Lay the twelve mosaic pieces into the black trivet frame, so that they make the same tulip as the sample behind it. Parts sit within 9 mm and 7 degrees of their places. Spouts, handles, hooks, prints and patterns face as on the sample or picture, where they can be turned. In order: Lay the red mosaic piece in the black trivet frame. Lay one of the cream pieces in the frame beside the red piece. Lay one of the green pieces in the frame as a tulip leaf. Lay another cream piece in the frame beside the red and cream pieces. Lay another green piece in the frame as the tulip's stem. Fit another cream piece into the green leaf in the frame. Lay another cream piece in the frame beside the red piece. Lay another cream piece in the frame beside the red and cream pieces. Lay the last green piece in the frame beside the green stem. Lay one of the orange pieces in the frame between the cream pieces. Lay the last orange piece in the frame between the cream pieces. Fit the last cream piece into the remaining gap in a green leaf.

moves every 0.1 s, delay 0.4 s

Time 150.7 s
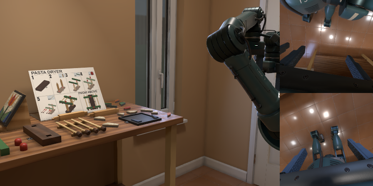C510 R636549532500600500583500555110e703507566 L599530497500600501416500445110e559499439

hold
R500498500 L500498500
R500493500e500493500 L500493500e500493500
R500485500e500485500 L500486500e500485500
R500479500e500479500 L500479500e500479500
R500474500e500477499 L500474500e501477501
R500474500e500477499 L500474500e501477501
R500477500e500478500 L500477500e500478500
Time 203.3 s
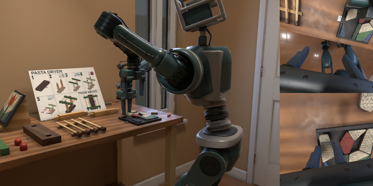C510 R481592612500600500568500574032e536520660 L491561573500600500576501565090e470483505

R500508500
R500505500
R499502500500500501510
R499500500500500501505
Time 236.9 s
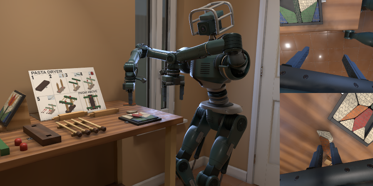C510 R486586645500600501492501400020e501510718 L543571599500600500591500541091e602499557

R502507461500519501500
R501511475500517501500 L500500500
R500513489499514501500
R499509497499509500500
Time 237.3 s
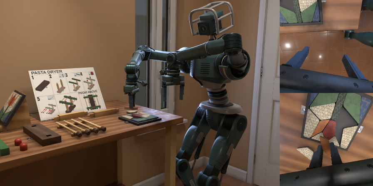C510 R489587623501600501464501407020e505513697 L543571599500600500591500541091e602499557

R499504500500503500500
hold
hold
R501500499498499501500
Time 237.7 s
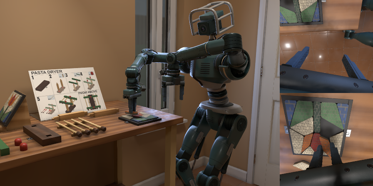C510 R490591614500600500444500417020e510518684 L543571599500600500591500541091e602499557

R502500499497499501500
hold
R501502500499500500500
R500505500
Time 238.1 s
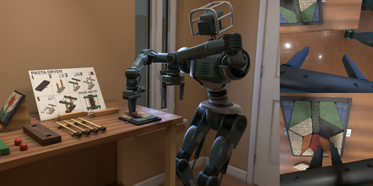C510 R489592614500600500443500418020e510519684 L543571599500600500591500541091e602499557

R500508500
R500509500
R500507500
R499504501
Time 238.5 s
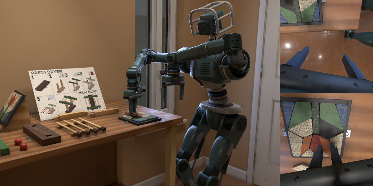C510 R490592613499600497443497418020e509518686 L543571599500600500591500541091e602499557

R498501501500500500510
R498500501500500500505
hold
hold
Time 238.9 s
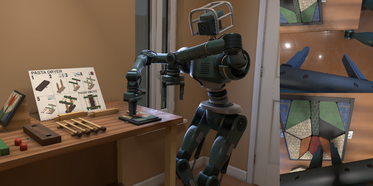C510 R490596614500600497443498418020e509520685 L543571599500600500591500541091e602499557

R500499500
R500494500
R500487503500500500540
R500483511500502500540
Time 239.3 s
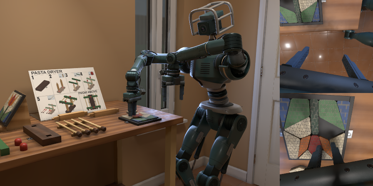C510 R489596614500600497443497418025e509520685 L543571599500600500591500541091e602499557

R500484522500504500540
R501490534501507500540e489481532
R501496543501509499532e489481538
R501499547501510499500
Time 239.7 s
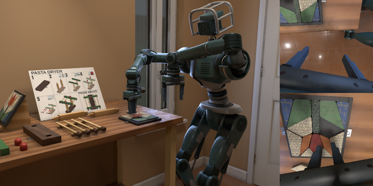C510 R489592615499600497443497418030e509519686 L543571599500600500591500541091e602499557

R500501546501510499500
R500502542501510500500
R501503535501510500500
R501505525501509499500
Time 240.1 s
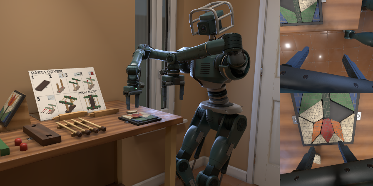C510 R489589630499600498435498424066e505511699 L543571599500600500591500541091e602499556

R500508515501507499500
R499506507
R500503502
R500500500500500500500
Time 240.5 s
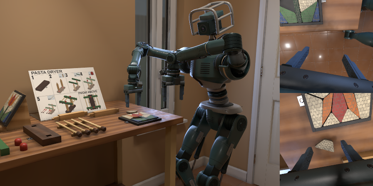C510 R489590646499600499424499435076e502507715 L543571599500600500591500541091e602499556

hold
R500501500
R500509500500501500500
R500516500499502500500
R500517500
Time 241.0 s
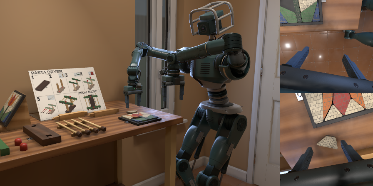C510 R489592649500600500421500438076e502507718 L543571599500600500591500541091e602499556

R500513501
hold
R500502500
hold
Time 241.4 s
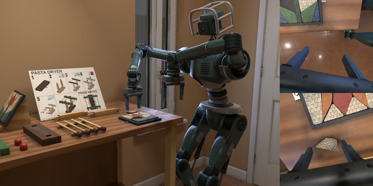C510 R489596649500600499420499440076e501509717 L543571599500600500591500541091e602499556

R500500500500500500477
hold
hold
hold
hold
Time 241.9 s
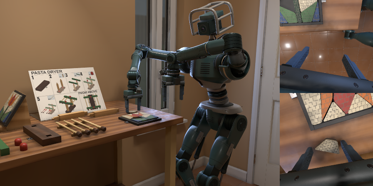C510 R489598649500600499420499440076e501511717 L543571599500600500591500541091e602499557

hold
R500496500
R500490500500500500490
R500481498500498500500
R500474496500494500500
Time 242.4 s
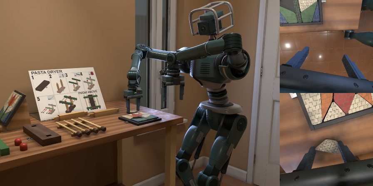C510 R489598649500600499420499440061e501511717 L543571599500600500591500541091e602499556

R500475493500489500500
R501484492501485500500
R501493491501482500500
R500498490500480500500
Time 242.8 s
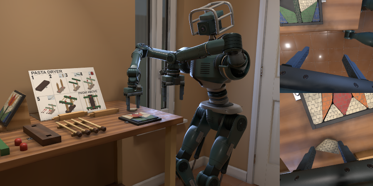C510 R489593649500600499421499438061e501509718 L543571599500600500591500541091e602499556

R501499489500480500500
R501500489500481500500
R501500489500481500500
R501500490500480500500
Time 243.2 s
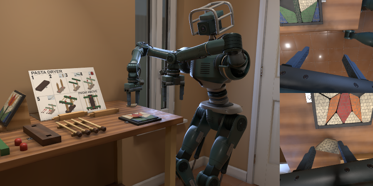C510 R490587645500600500437500422061e502507716 L543571599500600500591500541091e602499556

R500499490500480500500
R501500489500480500500
R501501489500481500500
R501500490500481500500
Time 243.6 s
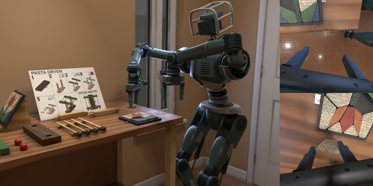C510 R490587641500600500462500407061e502509712 L543571599500600500591500541091e602499556

R501499490500481500500
R501500490500480500500
R501500489500480500500
R501500489500480500500
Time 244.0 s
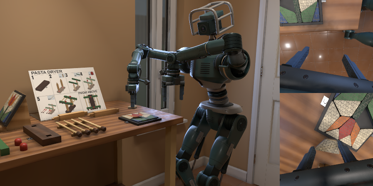C510 R490587636500600500490500400061e502510708 L543571599500600500591500541091e602499557

R501500490500481500500
R501500490500481500500
R500500490500481500500
R501500489500480500500
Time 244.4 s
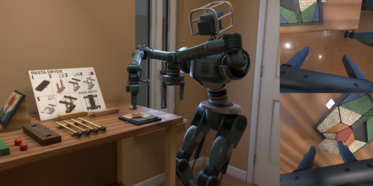C510 R491587632500600500519500402061e503512704 L543571599500600500591500541091e602499557

R501500489500480500500
R501499490500481500500
R501500490500481500500
R501500490500480500500
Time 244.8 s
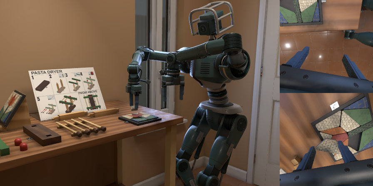C510 R491587628500600500546500411061e504514700 L543571599500600500591500541091e602499557

R501500489500480499500
R501499489500480500500
R501500489500481500500
R501500490500481500500
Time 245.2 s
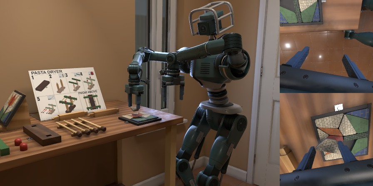C510 R492587623500600500569500428061e505516696 L543571599500600500591500541091e602499557

R500500490500481500500
R501500490500480500500
R501500489500480500500
R501500489500480500500
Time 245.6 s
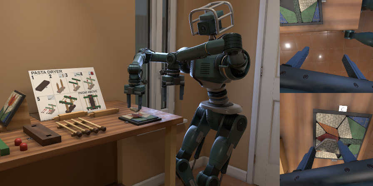C510 R492587619500600501587500450061e506517692 L543571599500600500591500541091e602499557

R501500489500481500500
R501500490500481500500
R501500490500480500500
R501500490500480500500
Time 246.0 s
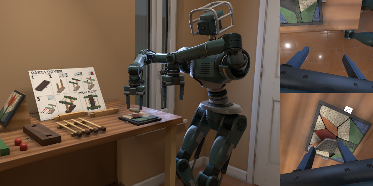C510 R493587614500600501597500477061e508519687 L543571599500600500591500541091e602499557

R501501489500481500500
R501502490500481499500
R501504491500480499500
R500506492500480500500
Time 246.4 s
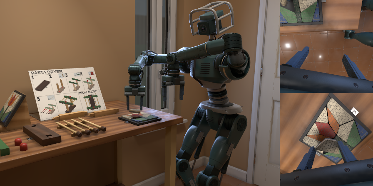C510 R493587610500600501600500506061e510521683 L543571599500600500591500541091e602499557

R500507493499480500500
R500507496499480500500
R500506498500482500500
R501505499500484500500
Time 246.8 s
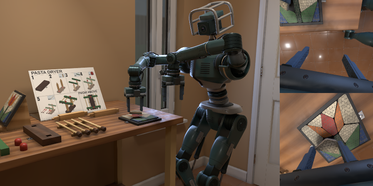C510 R494588606500600501594499534061e513523678 L543571599500600500591500541091e602499557

R501503499500489500500
R500501500500495500500
hold
hold
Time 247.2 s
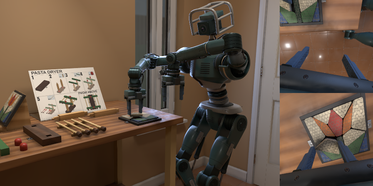C510 R494591604500600500581500558061e515525676 L543571599500600500591500541091e602499557

R500502500500500500500
R501504501
R501506501
R500508500
R500509500
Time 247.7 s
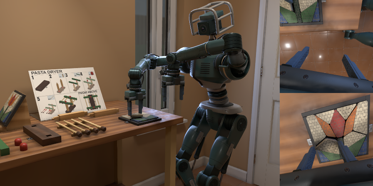C510 R494592604500600500577500564061e515526676 L543571599500600500591500541091e602499556

R500507500500499500510
R500504500499499500505
hold
hold
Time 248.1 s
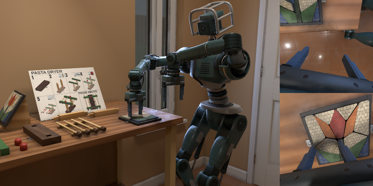C510 R494594604500600500577500564061e515527676 L543571599500600500591500541091e602499556

R500498500
R500493500
R500486500500501500524
R503477501
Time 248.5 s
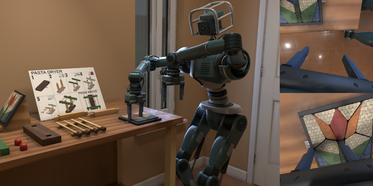C510 R494596604500600499576501565066e515528676 L543571599500600500591500541091e602499556

R507470501
R513463503e496473507
R518458504501500500500
R519459504
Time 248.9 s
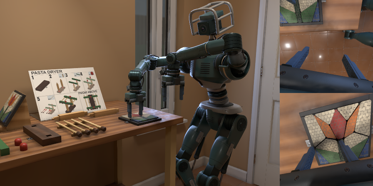C510 R494593604500600499576501564069e514527677 L543571599500600500591500541091e602499556

R517465504
R512475503
R508483502
R504491501
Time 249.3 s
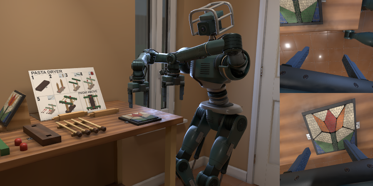C510 R499579606500600499577501564090e513517680 L543571599500600500591500541091e602499557

hold
hold
R500501500
hold
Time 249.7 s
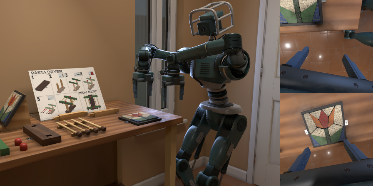C510 R505567607500600500577500564090e513510682 L543571599500600500591500541091e602499557

hold
hold
hold
hold
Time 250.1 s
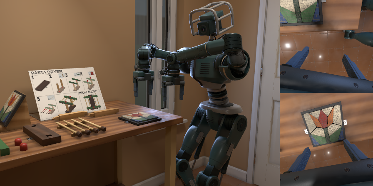C510 R505566607500600500577500564090e513509682 L543571599500600500591500541091e602499557

hold
hold
hold
hold
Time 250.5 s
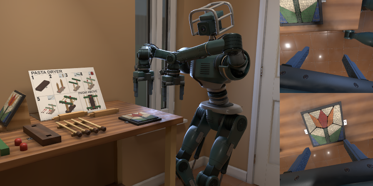C510 R505566607500600500577500564090e513509682 L543571599500600500591500541091e602499557

done
